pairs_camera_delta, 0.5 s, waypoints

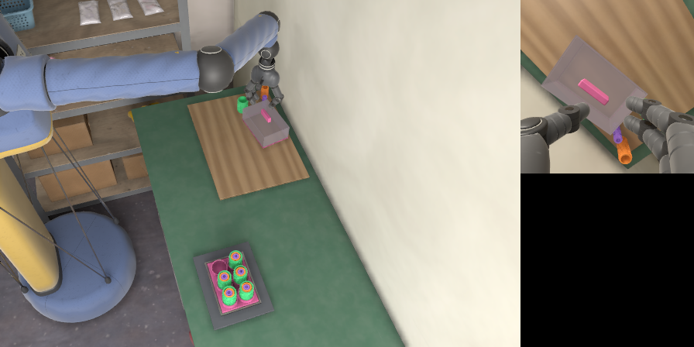R 11 -285 1891, -7 59 81, -91 -37 20, 49, tips 0 -37 176, 15 35 178, -15 36 178. Camera 2363, 5 -59 -81

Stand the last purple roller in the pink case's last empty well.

position x=+13 y=-65 z=+70 rotation rx=+0.2 ry=+0.6 rz=+0.2 grip=-1 thumb thumb_x=+0 thumb_y=+0 thumb_z=+0 index index_x=+0 index_y=+0 index_z=+0 middle middle_x=+0 middle_y=+0 middle_z=+0
